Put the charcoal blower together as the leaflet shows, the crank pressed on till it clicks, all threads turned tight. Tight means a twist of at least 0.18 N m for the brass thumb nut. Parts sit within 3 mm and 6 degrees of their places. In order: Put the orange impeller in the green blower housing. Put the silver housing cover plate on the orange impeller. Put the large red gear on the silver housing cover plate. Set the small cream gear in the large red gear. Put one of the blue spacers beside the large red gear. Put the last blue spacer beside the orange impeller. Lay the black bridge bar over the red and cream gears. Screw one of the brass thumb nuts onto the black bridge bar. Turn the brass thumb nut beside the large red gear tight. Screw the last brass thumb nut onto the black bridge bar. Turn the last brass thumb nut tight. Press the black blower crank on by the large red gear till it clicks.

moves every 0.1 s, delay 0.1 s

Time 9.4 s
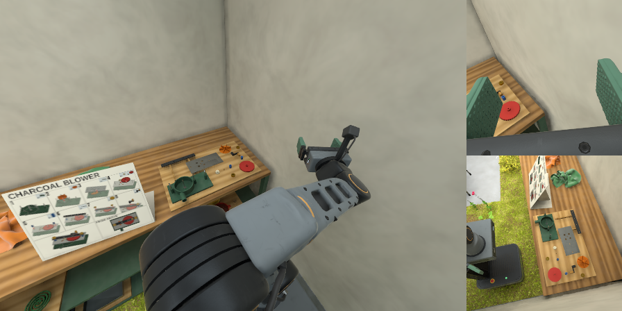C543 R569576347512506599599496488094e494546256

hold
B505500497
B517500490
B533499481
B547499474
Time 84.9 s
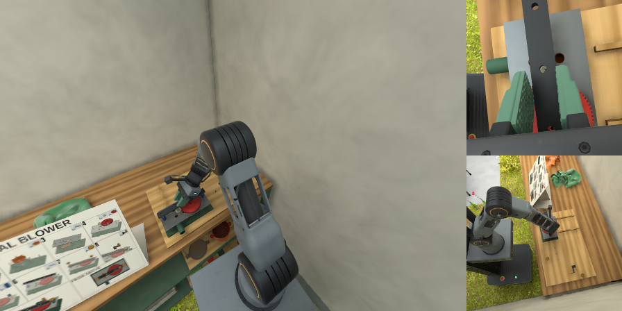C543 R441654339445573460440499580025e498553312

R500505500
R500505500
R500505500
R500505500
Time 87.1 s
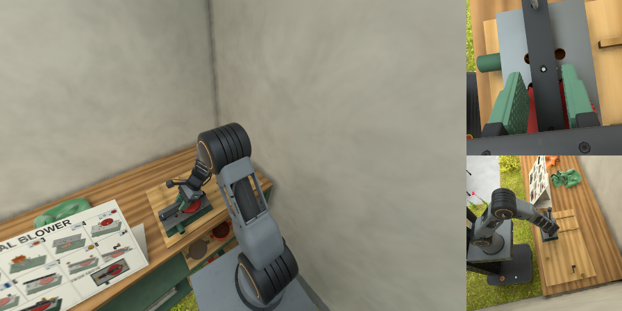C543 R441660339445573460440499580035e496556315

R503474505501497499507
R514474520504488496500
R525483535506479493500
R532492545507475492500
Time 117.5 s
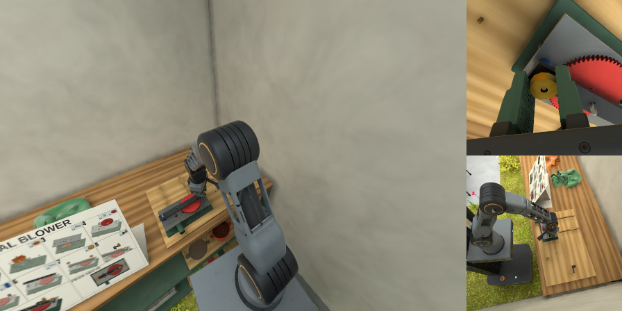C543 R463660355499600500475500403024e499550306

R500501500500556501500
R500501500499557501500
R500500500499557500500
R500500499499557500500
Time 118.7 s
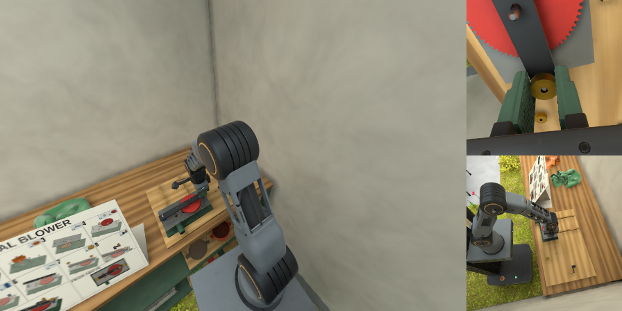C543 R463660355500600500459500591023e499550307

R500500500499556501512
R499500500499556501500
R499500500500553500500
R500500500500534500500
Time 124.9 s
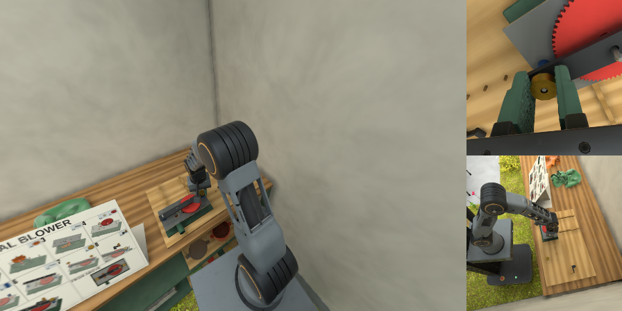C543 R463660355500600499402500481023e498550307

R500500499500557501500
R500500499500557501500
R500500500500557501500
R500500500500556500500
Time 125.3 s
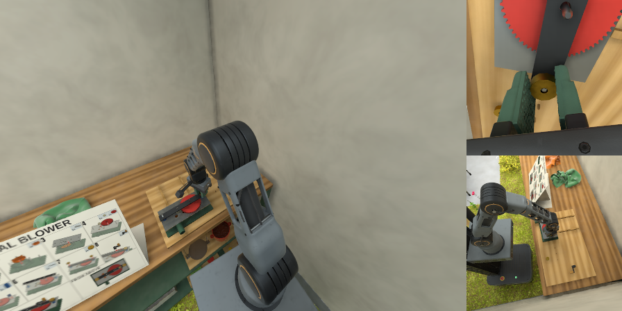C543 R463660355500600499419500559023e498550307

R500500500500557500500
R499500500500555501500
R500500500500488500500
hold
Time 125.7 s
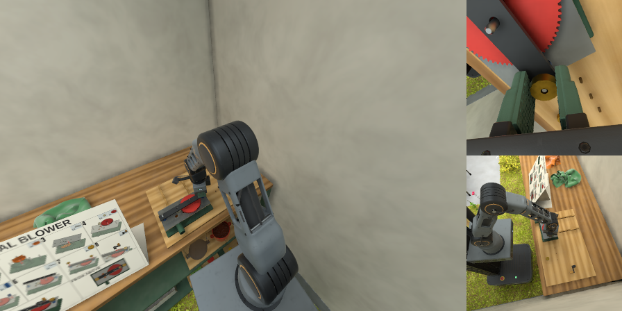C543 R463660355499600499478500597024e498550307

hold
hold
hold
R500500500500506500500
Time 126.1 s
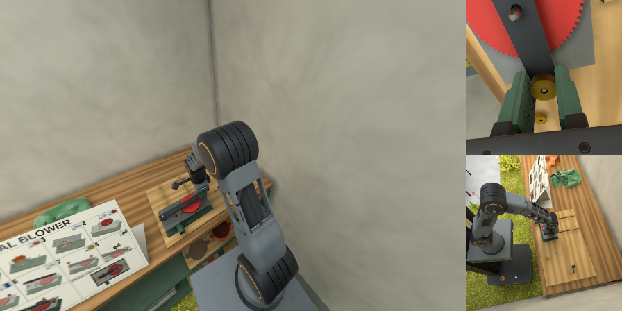C543 R463660355500600499450500586023e498550307

R500500500500514500500
R500500500500518500500
R500500500500497500500
hold
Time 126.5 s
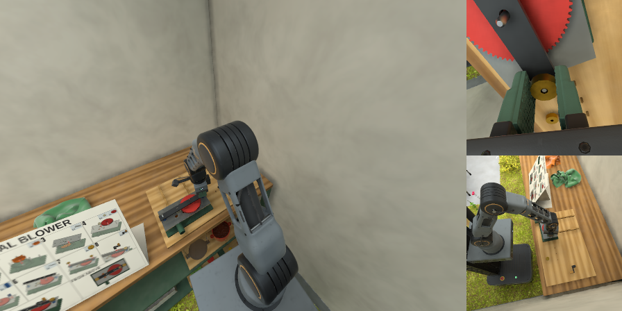C543 R463660355500600499463500593024e498550307

hold
hold
hold
R500500500500499500511
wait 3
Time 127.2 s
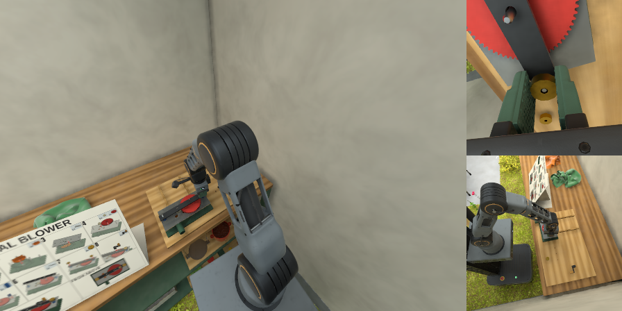C543 R463660355500600499455500589023e498550307

hold
hold
hold
hold
R508491502500496500500
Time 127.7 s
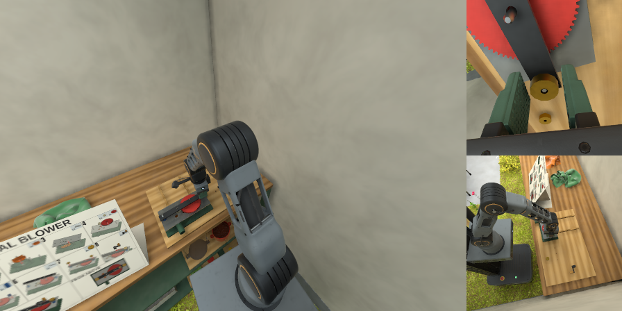C543 R463660355500600499454500589034e498550307

R517483505500491500508
R533488510500482500500
R546499515500474499500
R552509517500470499500
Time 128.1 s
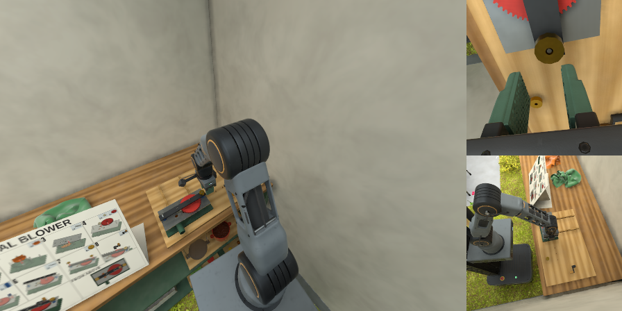C543 R473656358500600499438500579034e503548305

R551515516500469500500
R548522514500469500500
R544527514500470499500
R532527510501476499500
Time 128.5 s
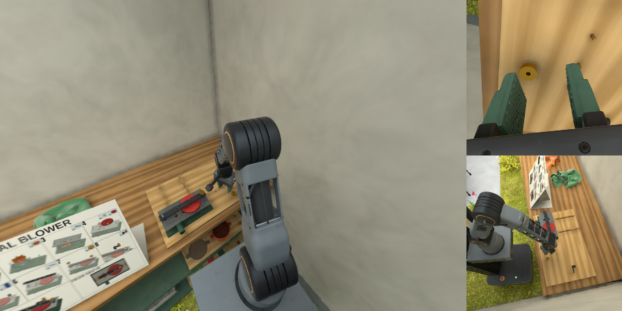C543 R494663365499600500410499544042e510549310

R519523506501483500500
R509514502500491500500
hold
hold
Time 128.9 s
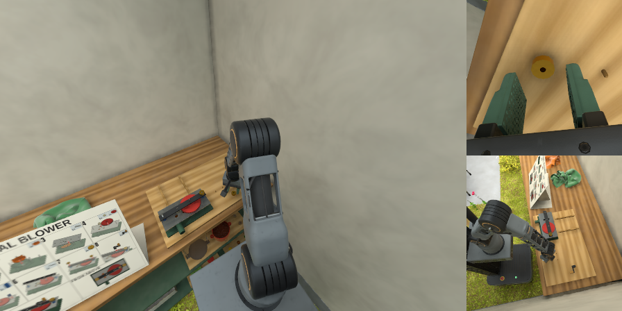C543 R501671367499600500403499524042e513553318

hold
R501512501501500499500
R501522502
R501523502
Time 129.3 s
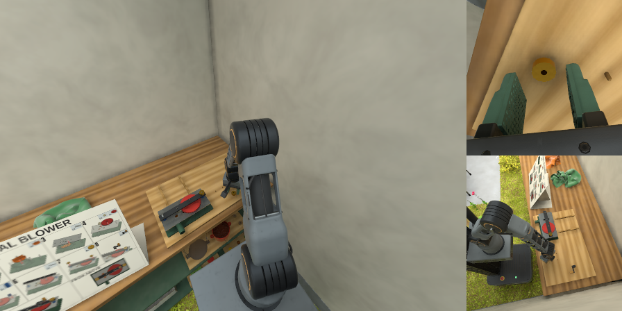C543 R502674368500600500403500525042e512554319

R500516501
R500508500
hold
hold
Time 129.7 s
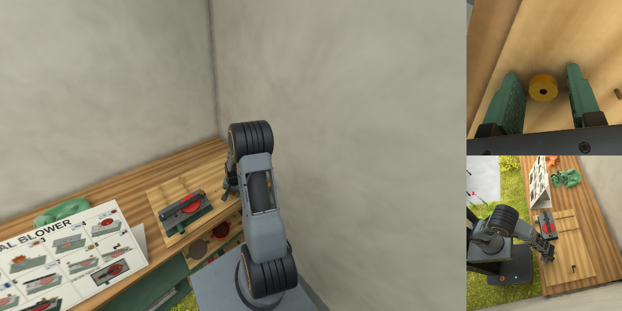C543 R502680368500600501403500525042e511558324

hold
R501500500499500500500
R501499499499500500460
R500499499499500500460
R500499500500500500460
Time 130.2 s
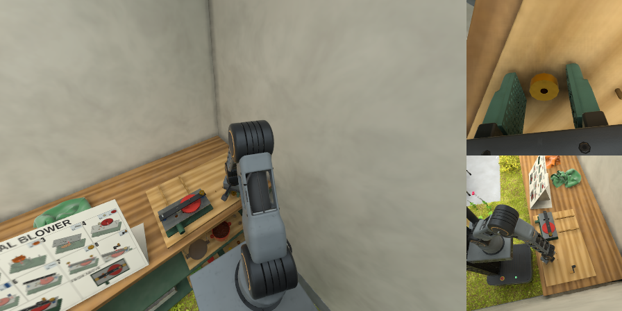C543 R502680368500600500403500524042e511558324

R500500501500500500462
hold
hold
hold
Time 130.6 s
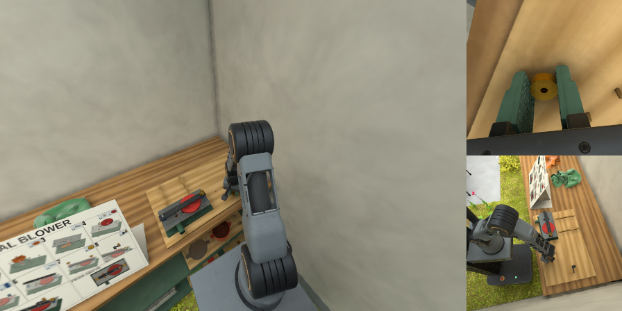C543 R502680368500600499403500524025e511558324

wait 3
R500491500500499500500
R499480499500497500500
R492470495500488500500
R483466491500479500500
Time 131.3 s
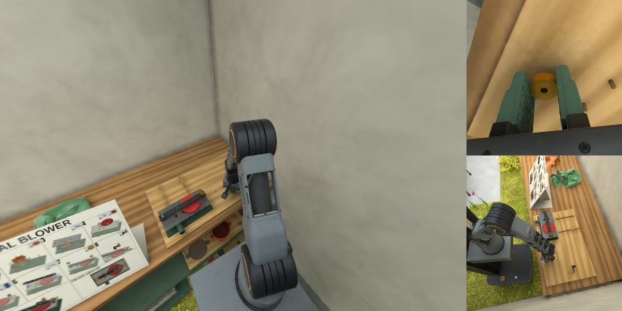C543 R502674367500600500402500521025e512556321

R474468486500472500500
R467474482500470500500
R463479481500469500500
R461483480499469500500
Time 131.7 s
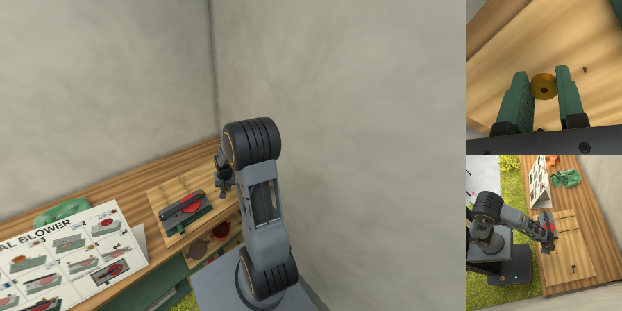C543 R490662361500600500402501480025e510548310

R460485479499469500500
R458487478500469500500
R458489478500469500500
R458491478500469501500
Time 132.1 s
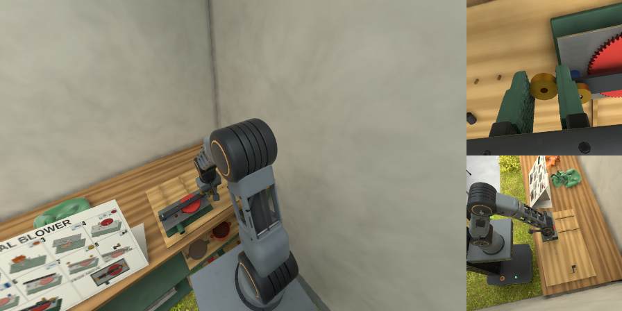C543 R473655352501600501421501439025e505546302

R458492479500469501500
R457493478500469500500
R457495478500469500500
R457496478499469500500
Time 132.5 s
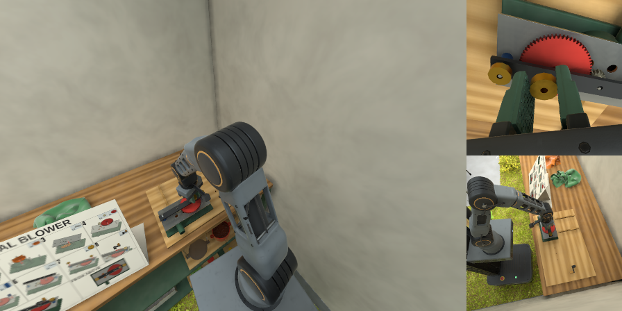C543 R455652343501600501456501410025e500546297

R457497478499469501500
R457498478500469501500
R458499478500469501500
R460501479500471500500
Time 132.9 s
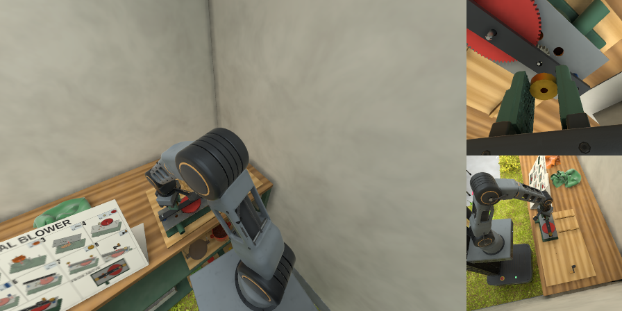C543 R437651333500600501500501400025e493548295

R468504484500478500500
R478506489500486501500
R489505494499493501500
hold
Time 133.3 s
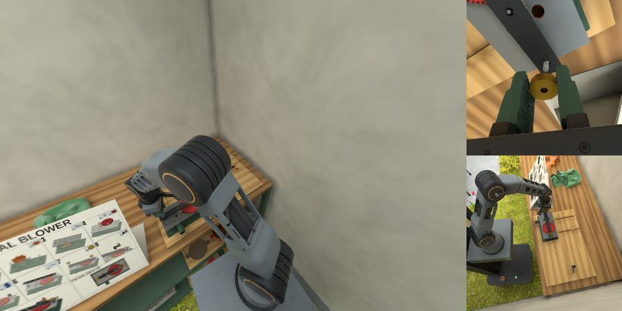C543 R425653327499600501528501404025e485551294

hold
hold
hold
hold
R501502501
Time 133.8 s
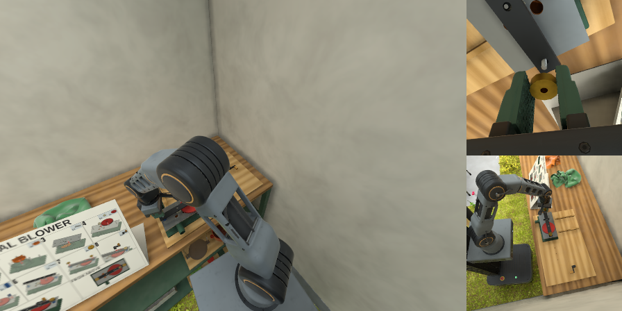C543 R425653327499600500529500404025e485551294

R501504500500501499500
R500505500
R500504500
R501505500
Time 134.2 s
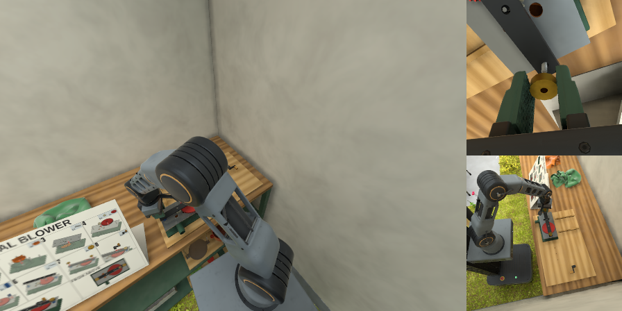C543 R425654327500600500528500404025e484552294

R501505500
R500505500500500499500
R500505500
R500505500
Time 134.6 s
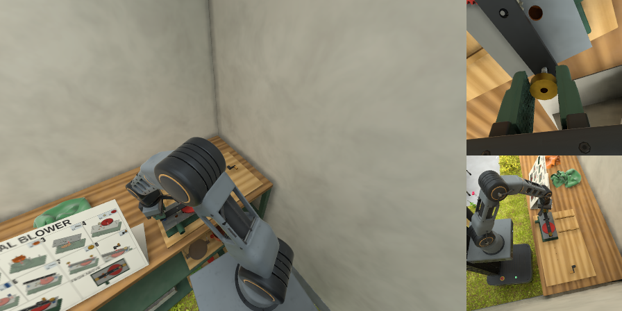C543 R425657327501600500528500404025e483553295

R501504500
R501504500
R500505500
R500505500
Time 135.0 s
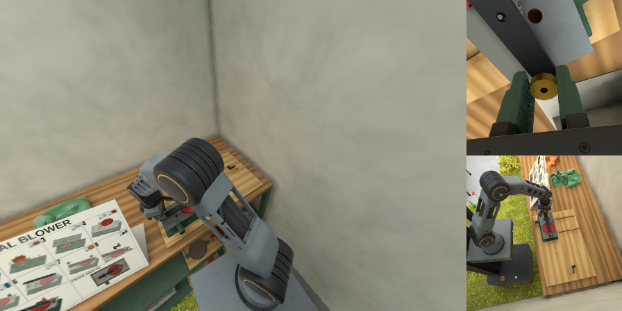C543 R425659327501600500528500404025e482554295

R500505500
R500503500
hold
R500500500
hold
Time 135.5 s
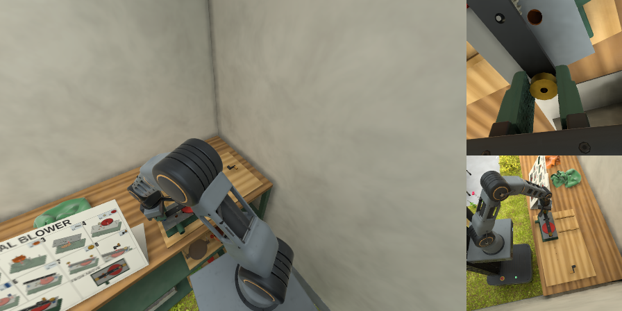C543 R425660327501600500528500404025e481554296

hold
hold
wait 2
R500500500500521500500
R500500500500541500500
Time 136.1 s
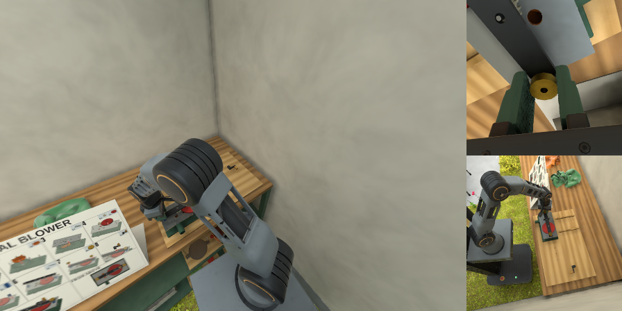C543 R425659327501600500528500404025e481554296

R500500500500549501500
R500500500501549501500
R500500500501550500500
R500500500500550500500
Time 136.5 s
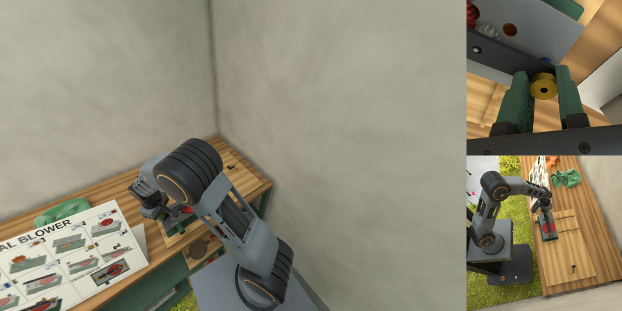C543 R425659327500600500465500406025e481554296

R500500499500549500500
R500500499501549500500
R500500499501550501500
R500500499501550501510
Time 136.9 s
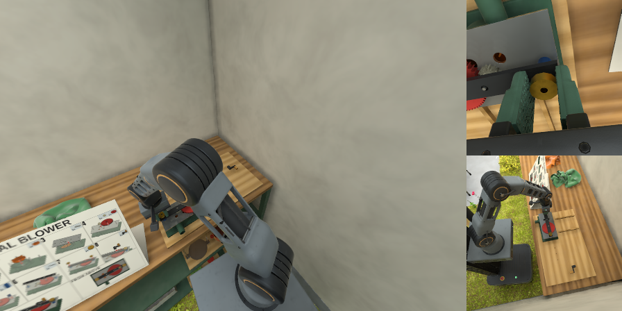C543 R425660327501600500412501453025e481554296

R500500499500550500500
R500500499500547500500
R499500499500530501500
hold
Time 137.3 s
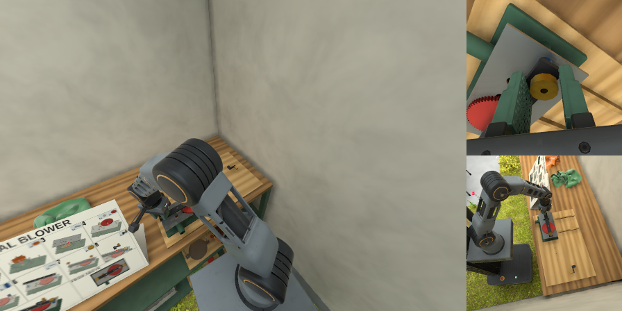C543 R425660327501600500403501523034e481554296

hold
hold
hold
hold
R500500500500479499500
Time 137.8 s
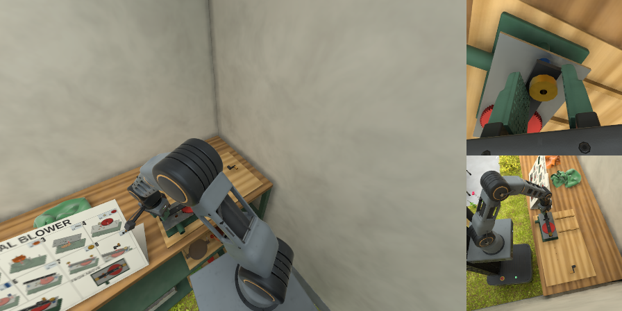C543 R425660327500600500405500532035e481554296

R500500500500457499500
R500500500500447500500
R501500500500447500500
R501500501500447499500
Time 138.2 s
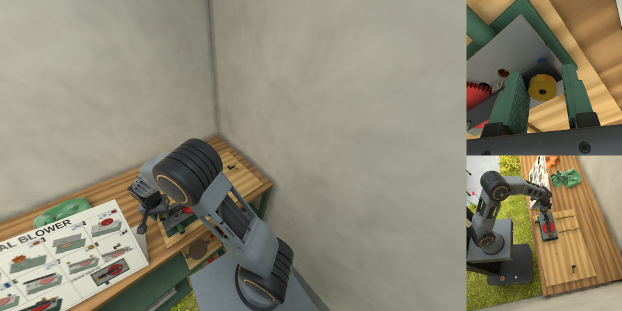C543 R425660327500600501404500474035e481554296

R500500501500447499500
R499500500500447499500
R500500500499447500500
R500500500499446500500
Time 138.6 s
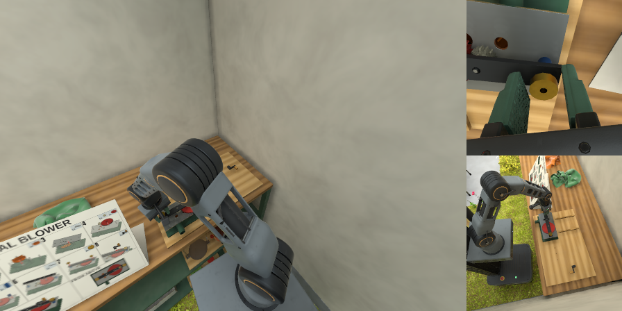C543 R425660327500600501450501414035e481554296

R500500500500446499500
R500500500500447499500
R500500500500447500500
R500500500500447500500
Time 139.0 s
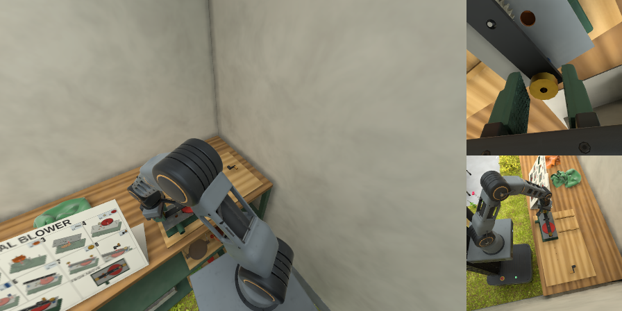C543 R425660327500600500525500403035e481554296

R500500500500447500500
R500500500500447499500
R500500500500447499500
R500500500500446500500
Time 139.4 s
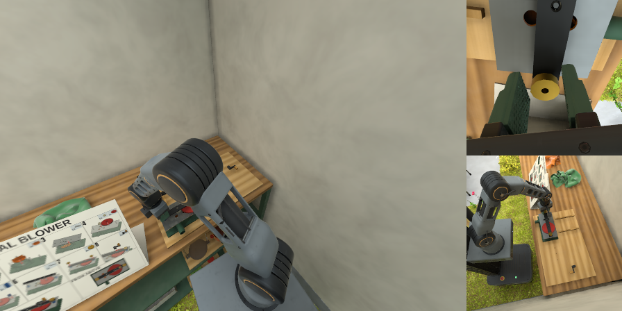C543 R425660327500600500586500448035e481554296

R500500500500446500500
R501499500500447499500
R500499500500447499465
R500500500500447500500
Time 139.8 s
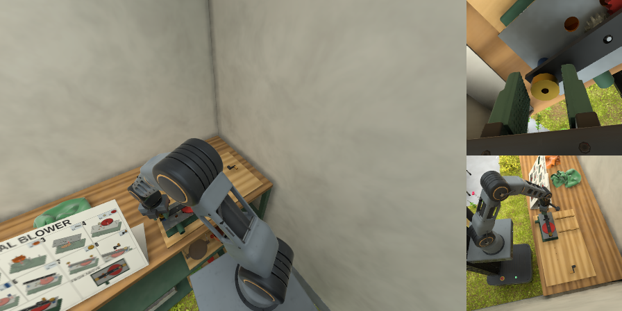C543 R425660327500600500597500523035e481554296

R500501500499450500500
R501500500500468500500
R500500500500488500500
hold
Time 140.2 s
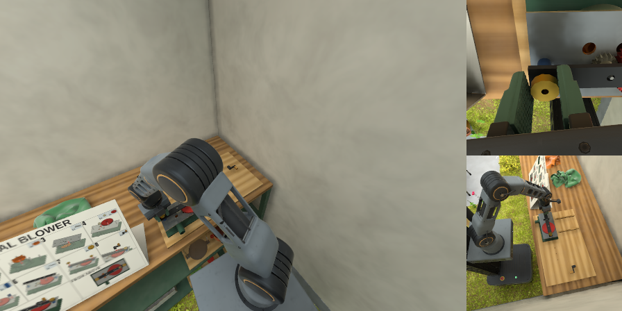C543 R425660327500600500569500573026e481554296

hold
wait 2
R500500500500522500500
R500500500500544500500
R500500500500553500500
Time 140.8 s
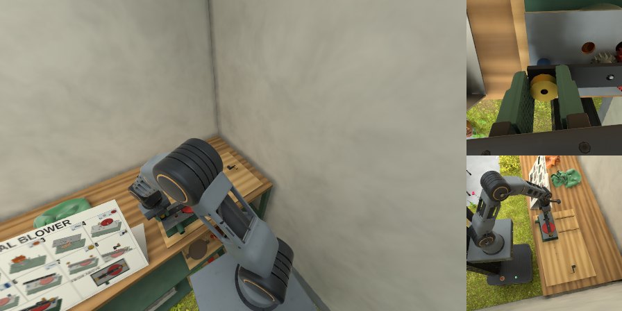C543 R425660327500600500576500565025e481554296

R499500500500553501500
R499500499500553501500
R499500499500553501500
R499500499500553501500
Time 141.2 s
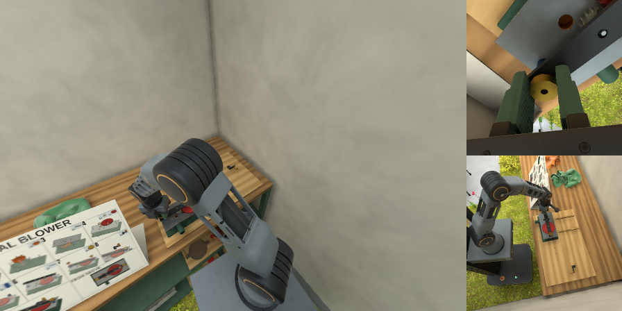C543 R425660327500600500600500493025e481554296

R499500500500554501500
R499500500500554501500
R499500500500553501500
R499500500501553501500
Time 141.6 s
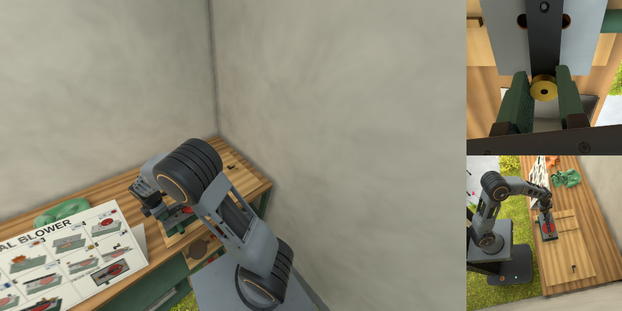C543 R425660327501600500566499425025e481554296

R499500500501554501500
R499500500501554501500
R499499500501553501500
R499499500501553501500
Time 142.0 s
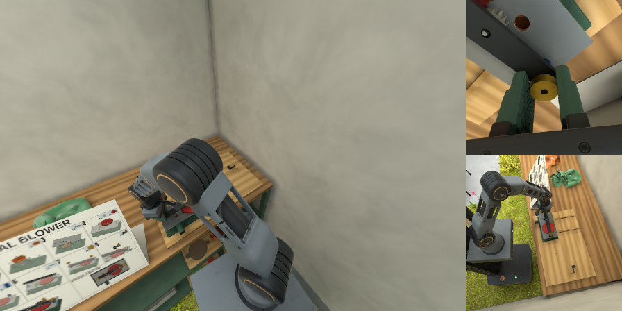C543 R425660327500600500494500400025e481554296

R499500500501553501500
R499500500500553501500
R499500500500553501500
R499500500500554501500
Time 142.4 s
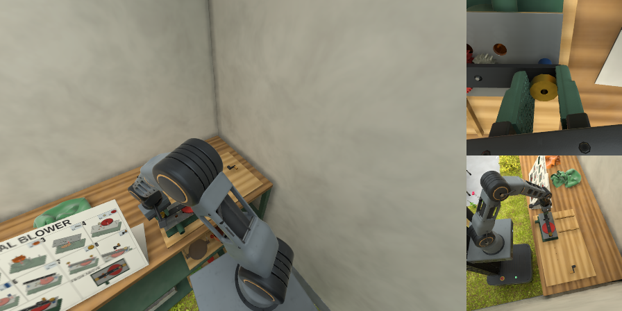C543 R425660327500600500426500433025e481554296

R499500500500554501510
R499500500500553501500
R499500500501549501500
R499499500500532501500
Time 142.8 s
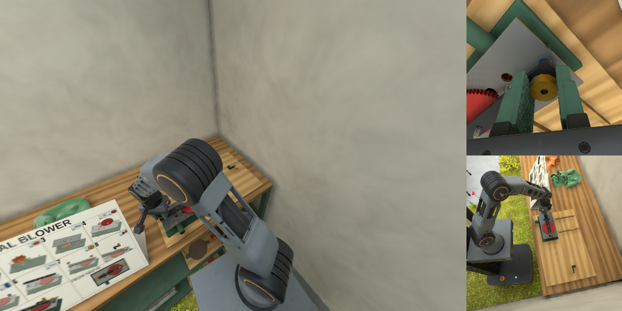C543 R425660327501600500400501504025e481554296

R500500500500512500500
R501500500500502500500
hold
hold
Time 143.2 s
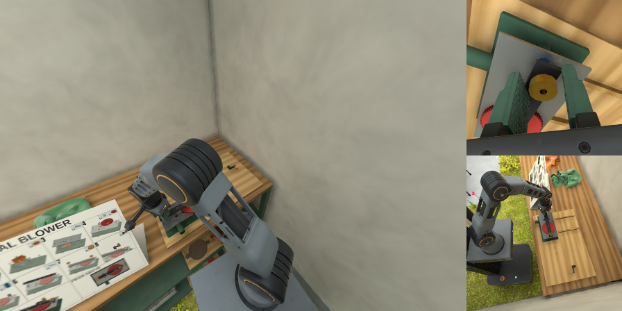C543 R425660327501600500405500532035e481554296

hold
R500500501500478500500
R500500500500457500500
R500500500500448499500
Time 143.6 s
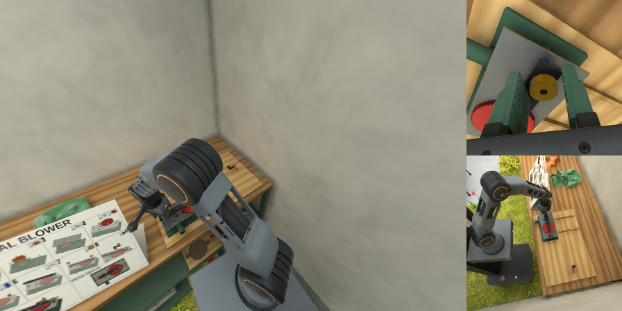C543 R425660327500600500401500512035e481554296

R500500500500447499500
R500500500499446499500
R500500500499446500500
R500500500500447500500
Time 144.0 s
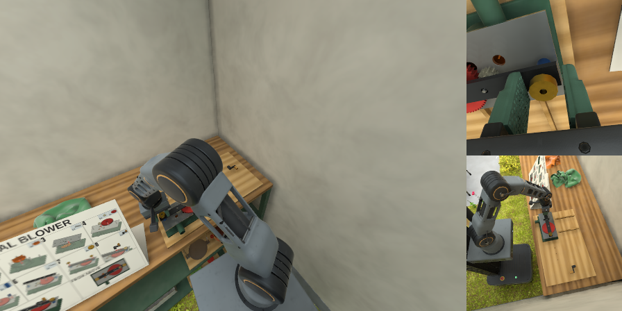C543 R425660327501600500421500439035e481554296

R500500500500447499500
R500499500500447499500
R500500500500446499500
R501500500500447500500
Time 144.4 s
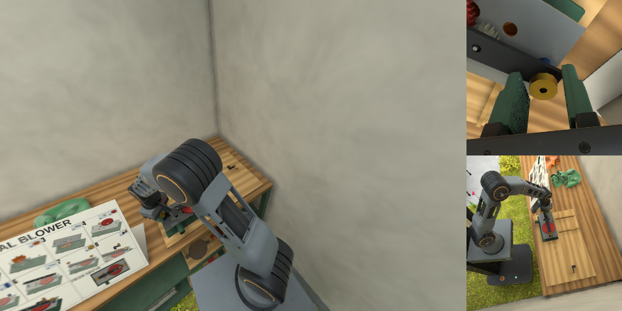C543 R425660327501600500486500401035e481554296

R501500500499447500500
R500500501499447499500
R500500501500447499500
R500500500500446500500
